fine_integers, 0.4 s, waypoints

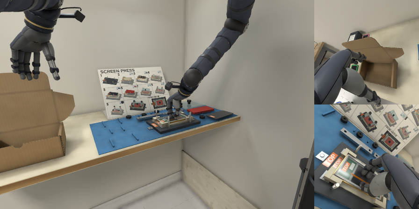R 325 -363 40, 2 -1 -100, 81 -58 2, 16, tips 15 33 124, 24 64 125, 6 64 125, -10 40 66, -22 39 60. L 595 31 267, 0 0 -100, -100 0 0, 96, tips 15 12 123, 21 -106 124, 4 -106 125, -13 -107 122, -28 -104 102. Camera 82 308 301, 43 -86 -27, -90 -44 -3
32486,-36348,3952,27842,14247,165,1619,1503,3257,12378,2355,6365,12492,645,6386,12495,-1002,4016,6588,-2167,3925,5962,59457,3053,26724,-22220,22204,9,9600,1503,1196,12310,2111,-10563,12425,395,-10616,12531,-1256,-10692,12153,-2814,-10436,10223

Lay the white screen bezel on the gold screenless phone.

33275,-36861,4667,27845,14244,180,2053,1497,2869,12480,2353,6371,12491,648,6391,12492,-1006,4031,6593,-2147,3923,5965,59472,3056,26714,-22226,22198,13,9600,1501,1195,12310,2112,-10563,12425,394,-10616,12531,-1257,-10692,12153,-2815,-10436,10223
